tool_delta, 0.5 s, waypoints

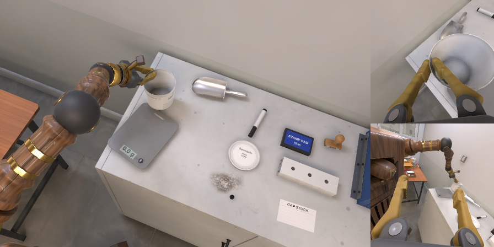R 72 692 -54, -67 7 74, 74 -2 67, 100. L -46 914 639, 67 58 47, 57 0 -82, 2. Camera 1064, 7 89 44, 100 -8 0

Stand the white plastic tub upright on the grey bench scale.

R501500500500500500500 L442567435493499504498
